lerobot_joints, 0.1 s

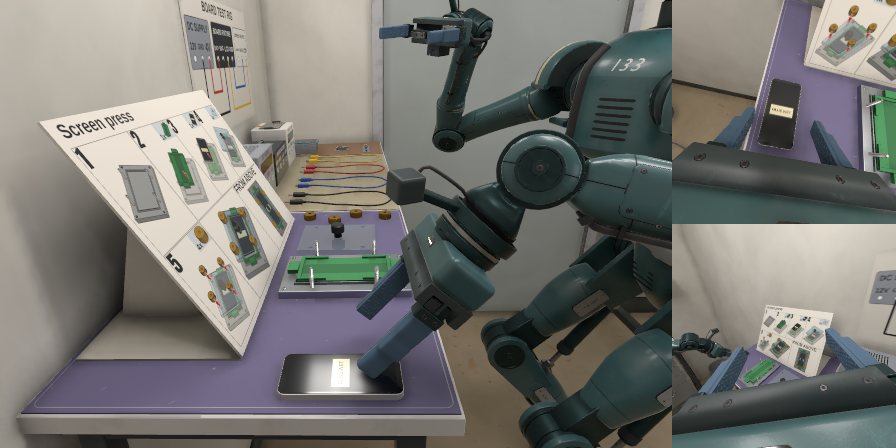R joints 57 34 -16 136 -126 75 22, 438 -96 343, 76 65 -7, 65 -75 13, 110. L joints 36 75 -31 108 -119 62 29, 531 414 56, 66 0 -75, 0 -100 -1, 78. Torso joints 278. Base. Camera 543 748 304, 5 -93 -37, -100 -4 -4
{"right_j1.pos": 57.4, "right_j2.pos": 33.7, "right_j3.pos": -16.5, "right_j4.pos": 136.5, "right_j5.pos": -126.2, "right_j6.pos": 74.8, "right_j7.pos": 21.6, "right_grip.pos": 100, "left_j1.pos": 35.5, "left_j2.pos": 74.8, "left_j3.pos": -30.6, "left_j4.pos": 108.4, "left_j5.pos": -119.4, "left_j6.pos": 62.2, "left_j7.pos": 28.9, "left_grip.pos": 71, "t1.pos": 277.9, "forward.pos": 0.0, "left.pos": 0.0, "turn_left.pos": 0.0}

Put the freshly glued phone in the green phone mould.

{"right_j1.pos": 57.4, "right_j2.pos": 33.6, "right_j3.pos": -16.5, "right_j4.pos": 136.5, "right_j5.pos": -126.2, "right_j6.pos": 74.8, "right_j7.pos": 21.6, "right_grip.pos": 100, "left_j1.pos": 35.4, "left_j2.pos": 74.2, "left_j3.pos": -30.9, "left_j4.pos": 107.6, "left_j5.pos": -119.8, "left_j6.pos": 61.8, "left_j7.pos": 28.4, "left_grip.pos": 71, "t1.pos": 277.8, "forward.pos": -0.1, "left.pos": 0.1, "turn_left.pos": 0.0}
